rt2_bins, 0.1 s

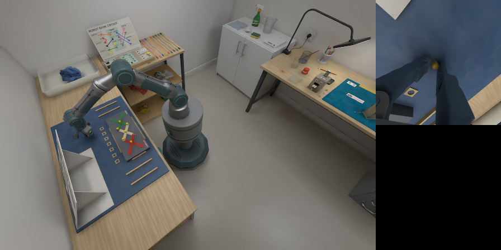R 684 -128 863, 16 -25 -95, 51 -81 30, 20. Base. Camera 383 719 1778, -29 -48 -83, -84 54 -2

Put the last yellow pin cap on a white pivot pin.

0 128 128 128 128 128 129 196 128 128 128
